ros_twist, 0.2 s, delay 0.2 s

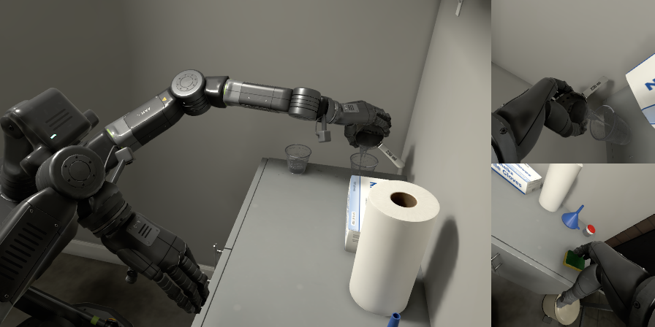R 515 -129 946, 0 0 -100, 100 0 0, 96, tips 15 -12 123, 21 106 124, 4 106 125, -13 107 122, -28 104 102. L 828 475 926, 41 41 -82, -86 -14 -50, 66, tips 17 -7 124, 21 -86 125, 3 -90 125, -13 -87 122, -27 -83 109. Camera 735 -488 1427, -21 81 -54, 97 25 0

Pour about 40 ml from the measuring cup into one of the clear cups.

right_twist: {linear: {x: 0.000, y: 0.000, z: 0.000}, angular: {x: 0.00, y: 0.00, z: 0.00}}
right_gripper: {position: 0.096}
right_thumb: {thumb_x: 0.000, thumb_y: 0.000, thumb_z: 0.000}
right_index: {index_x: 0.000, index_y: 0.000, index_z: 0.000}
right_middle: {middle_x: 0.000, middle_y: 0.000, middle_z: 0.000}
right_ring: {ring_x: 0.000, ring_y: 0.000, ring_z: 0.000}
right_little: {little_x: 0.000, little_y: 0.000, little_z: 0.000}
left_twist: {linear: {x: -0.002, y: -0.006, z: -0.008}, angular: {x: 0.35, y: -0.10, z: 0.00}}
left_gripper: {position: 0.051}
left_thumb: {thumb_x: 0.000, thumb_y: 0.000, thumb_z: 0.000}
left_index: {index_x: 0.000, index_y: 0.000, index_z: 0.000}
left_middle: {middle_x: 0.000, middle_y: 0.000, middle_z: 0.000}
left_ring: {ring_x: 0.000, ring_y: 0.000, ring_z: 0.000}
left_little: {little_x: 0.000, little_y: 0.000, little_z: 0.000}
